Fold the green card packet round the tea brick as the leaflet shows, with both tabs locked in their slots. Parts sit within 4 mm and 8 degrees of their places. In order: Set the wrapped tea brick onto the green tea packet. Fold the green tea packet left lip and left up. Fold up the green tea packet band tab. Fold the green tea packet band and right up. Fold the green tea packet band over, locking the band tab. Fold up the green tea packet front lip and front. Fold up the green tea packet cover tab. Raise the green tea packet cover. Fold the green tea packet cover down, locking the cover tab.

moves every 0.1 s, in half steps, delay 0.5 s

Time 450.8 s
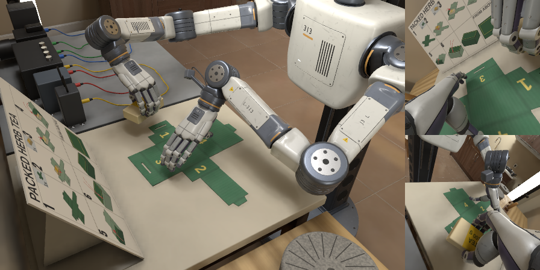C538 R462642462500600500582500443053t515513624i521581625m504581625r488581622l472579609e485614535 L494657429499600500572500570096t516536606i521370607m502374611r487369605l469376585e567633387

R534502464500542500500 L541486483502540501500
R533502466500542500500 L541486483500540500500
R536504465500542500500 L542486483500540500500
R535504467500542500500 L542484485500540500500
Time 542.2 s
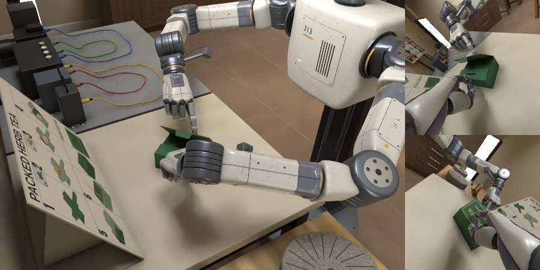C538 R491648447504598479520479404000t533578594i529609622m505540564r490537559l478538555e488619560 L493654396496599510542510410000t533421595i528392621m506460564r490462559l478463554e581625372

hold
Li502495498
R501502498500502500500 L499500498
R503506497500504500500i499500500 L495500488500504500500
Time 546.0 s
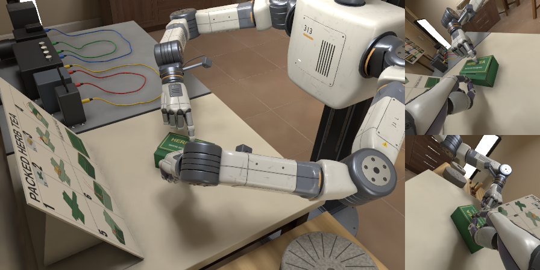C538 R490652442504597478518478404000t533578594i528611621m505540564r490537559l478538555e488621556 L492653394496599510540510409000t533421595i529389620m506460564r490462559l478463554e580624373

R493440586518504503500 L541436468491466495500
R490440591520504502500 L535440473493468494500e546468472
R490444589520504502500 L530450477495474494500
R490452576516504501500 L519468487497484497500
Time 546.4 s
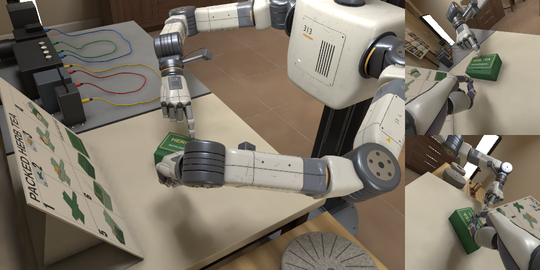C538 R490646444503598481518481404000t533578594i528608622m505540564r490537559l478538555e487618556 L493645385497600507548508412000t533421595i529390621m506460564r490462559l478463554e579620372

R493462560514502502500
R496478536
hold
hold
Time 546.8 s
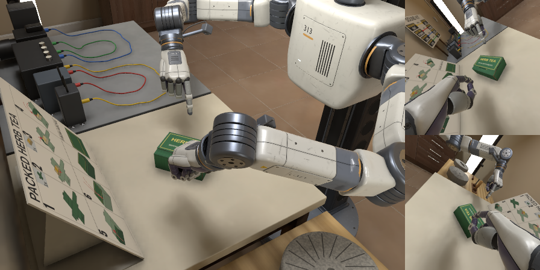C538 R488635460501600492516492402000t533578594i529610622m505540564r490537559l478538555e488610565 L500634379499600502565502424000t533421595i529390621m506460564r490462559l478463554e589615365

L501500498
hold
hold
hold
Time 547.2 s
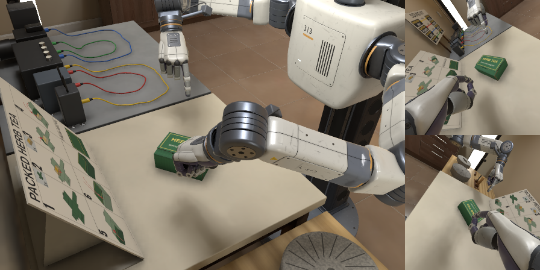C538 R487628471500600500515500401000t533578594i529610622m505540564r490537559l478538555e490605571 L502631378500600500569500427000t533421595i529390621m506460564r490462559l478463554e591612364

hold
hold
hold
hold
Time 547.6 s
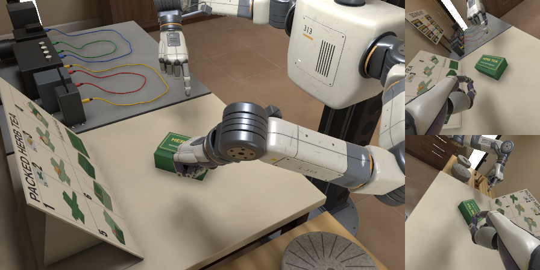C538 R487628471500600500515500401000t533578594i529610622m505540564r490537559l478538555e490605572 L502631378500600500569500427000t533421595i529390621m506460564r490462559l478463554e591612364

hold
hold
hold
hold
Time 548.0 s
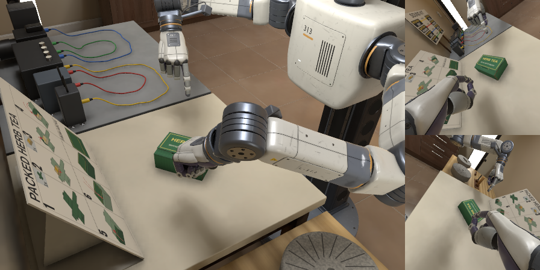C538 R487629471500600500515500401000t533578594i529610622m505540564r490537559l478538555e490605572 L502631378500600500569500427000t533421595i529390621m506460564r490462559l478463554e591612364

done
